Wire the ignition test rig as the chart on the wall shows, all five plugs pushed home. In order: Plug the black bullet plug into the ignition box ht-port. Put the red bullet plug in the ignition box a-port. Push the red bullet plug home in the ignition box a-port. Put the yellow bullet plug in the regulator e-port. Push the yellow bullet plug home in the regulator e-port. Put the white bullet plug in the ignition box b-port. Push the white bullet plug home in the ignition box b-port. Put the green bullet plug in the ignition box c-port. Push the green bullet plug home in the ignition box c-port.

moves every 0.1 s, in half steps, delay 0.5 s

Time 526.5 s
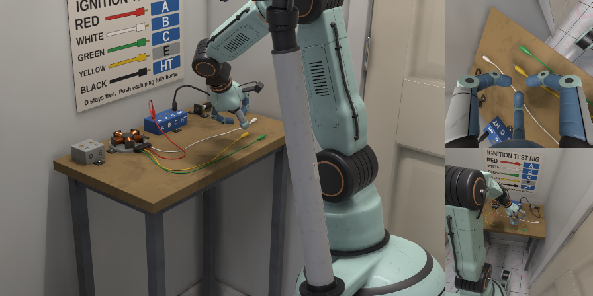C523 R511657659533583545450556434027t500479633i519511633m481510633e543558581

R507510511
R511520517500498500500
R516526521
R515528523
R514530520500498500500
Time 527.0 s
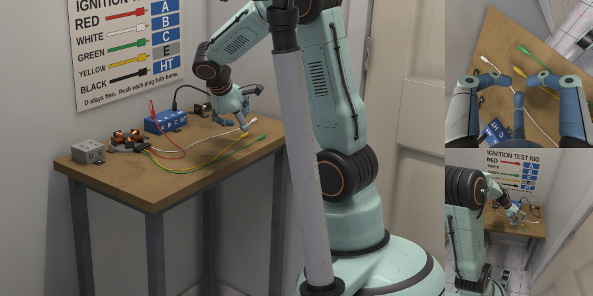C523 R511659659533583545450556434027t500479633i519511633m481510633e542558581

R510528514
R505524508
R501518503
R500512500
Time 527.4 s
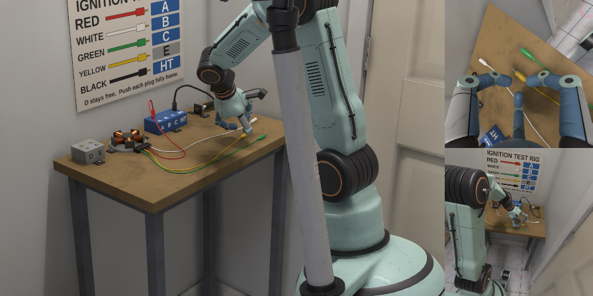C523 R514663663533583545450556433027t500479633i519511633m481510633e541559583

R501508498
Ri499500500
R500504500m501502500
Ri500502501
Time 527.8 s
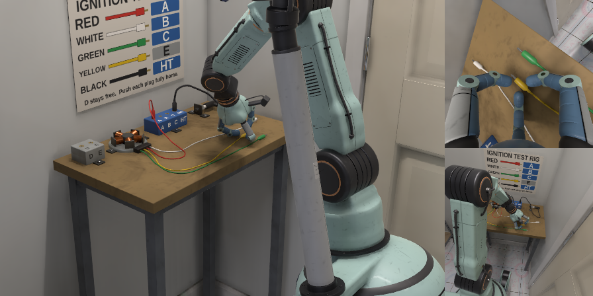C523 R515669666533583545451556433027t500479633i519511633m481510633e538561587

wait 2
R502506501t500505500i496499501m505499501
R502510501
Rt500505500m505499500
R501508503t500504500i495499500m505499500
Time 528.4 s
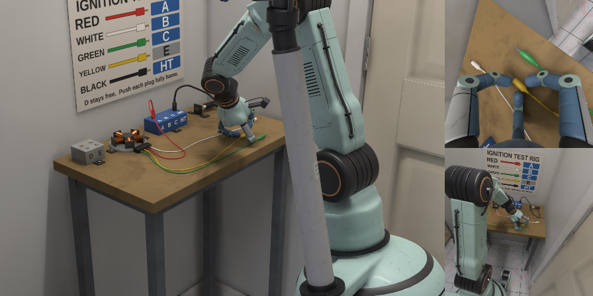C523 R515670665533583545451555433026t500479633i518509632m481509632e537561587

Rt500504500i495500500m505499500
Rt500504500i495500500m505499500
Rt500499500i495500500m505499500
Rt500499500i495499500m500502500
Ri498500500
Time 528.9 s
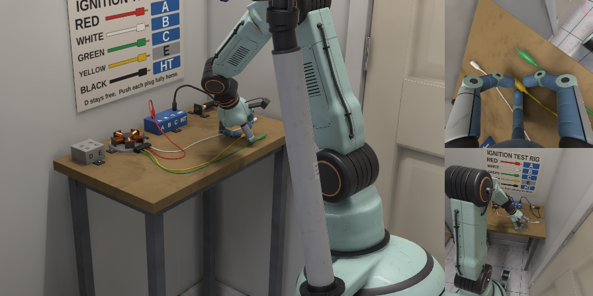C523 R515670665532583545451555433016t500485633i516506632m486506632e537561587

Rt500502499i497501498m504500498
Rt500504498i496500497m506499497
hold
R500504500t500504498i494499496m507498496
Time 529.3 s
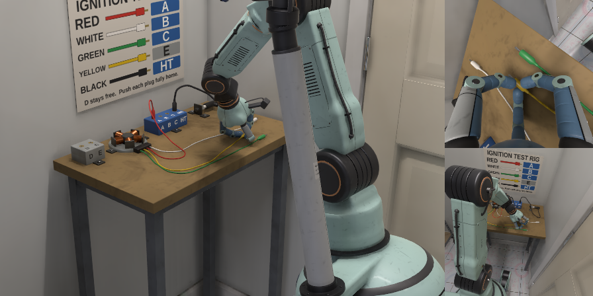C523 R515670665532583545451555433010t500486633i512504633m488505633e537561587

R500492500t500504498i492498495m509497495
R497476497t500504498i491498494
R493456491t500502499m510497494
R486442486503500503500t500501500
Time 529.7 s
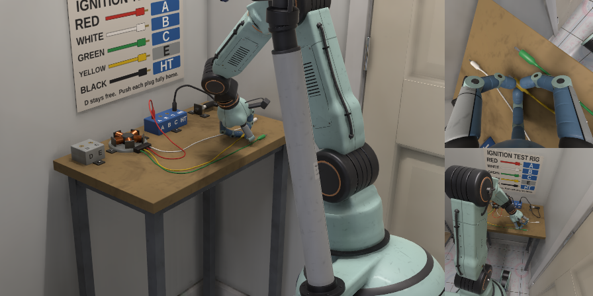C523 R515670665532583545451555433009t500487631i511504632m488505632e537561587

R464436481512498515500i490497494
R444438473519498528500
R431448468520498537500i490498493
R422458467518496543500
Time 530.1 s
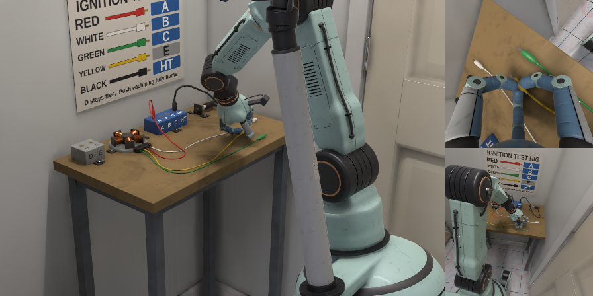C523 R514665664533583545451556433007t500490630i512504632m489504633e539560585

R418464468513496547500t500500501
R420468469506496549500i489498493m511498493
R424472470496494547500
R426476471489494547500i489499493
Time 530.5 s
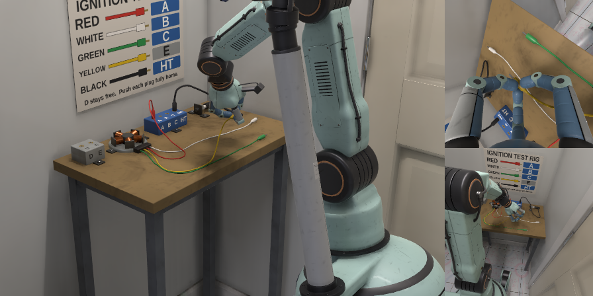C523 R503652659516581556441553439007t500490630i512504632m489504633e549556575

R426480471482494544500
R425484473476494542500
R434486478476494538500
R441488481476494532500
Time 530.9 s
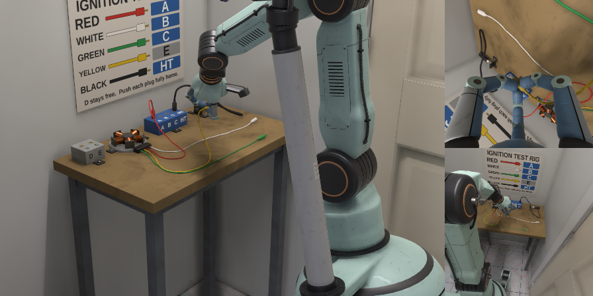C523 R484644652486579559428533439007t500490630i512504632m489504633e556555571

R445492482474494525500
R443496481471496521500i489499492
R435498479465496519500t500499501
R428498476459494519500
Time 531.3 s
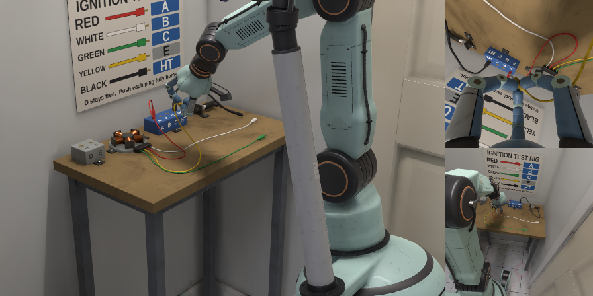C523 R468640646459579546424500434007t500490630i512504632m489505633e557555570

R422498476456492516500t500499502
R420502475451492512500
R420506475449494505500i488499492
R417510476449494499500
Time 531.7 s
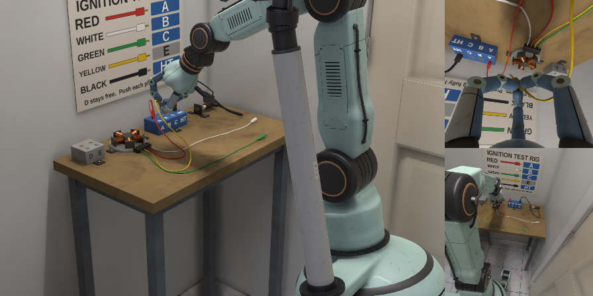C523 R457639642447579531427477435007t500490630i512504632m489504633e553555572

R415516477451494495500t500505497i490497495m510496494
R418524481457494495500
R431530490472494496500
R445534499485498499500i490496493m511496493
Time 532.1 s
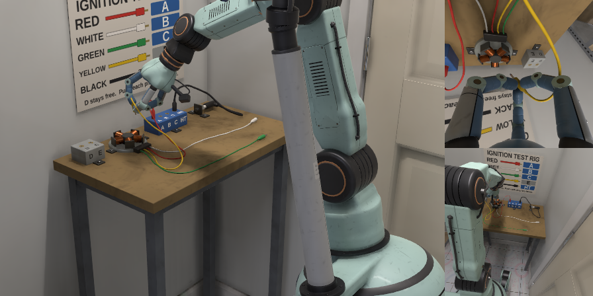C523 R437639634439579498433447447008t500489632i511504632m489504633e538560584

R461532503
R473524503
R487512502
hold
